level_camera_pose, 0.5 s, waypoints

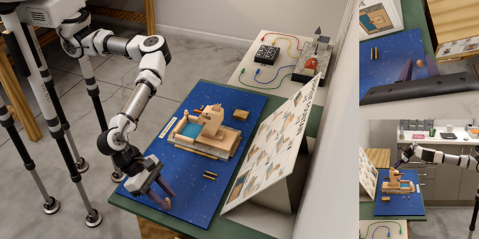R -71 758 535, 59 75 -29, -44 0 -90, 34. Base. Camera 807, -3 66 75, 100 5 0
R482689384559575471456500410034 B500500500

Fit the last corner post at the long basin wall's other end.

R482689384559575471456500410019
